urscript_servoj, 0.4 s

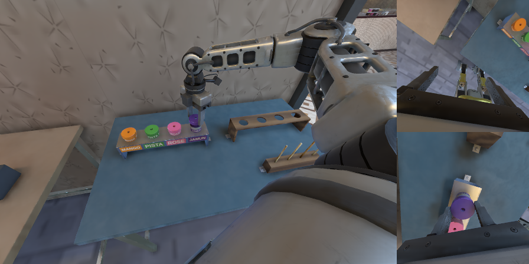R joints 101 55 -109 99 -85 79 -53, 455 -278 140, 0 0 -100, -100 -10 0, 52. L joints 130 49 -101 112 122 -99 63, 357 188 351, 0 0 -100, 0 -100 0, 110. Torso joints 440. Base. Head -35 46. Camera 106 -46 494, 57 -40 -72, -57 -82 0
servoj([1.7603, 0.9618, -1.9047, 1.7321, -1.4905, 1.3771, -0.9250]) # right
rq_move(134) # right
servoj([2.2736, 0.8503, -1.7626, 1.9537, 2.1243, -1.7192, 1.1013]) # left
rq_move(0) # left
set_torso([0.440])
set_base([0.000, 0.000, 0.0000])
set_head([-0.6124, 0.8006])

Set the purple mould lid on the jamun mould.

servoj([1.7151, 0.9537, -1.9159, 1.7242, -1.5208, 1.3326, -0.9191]) # right
rq_move(157) # right
set_base([0.000, 0.000, 0.0001])
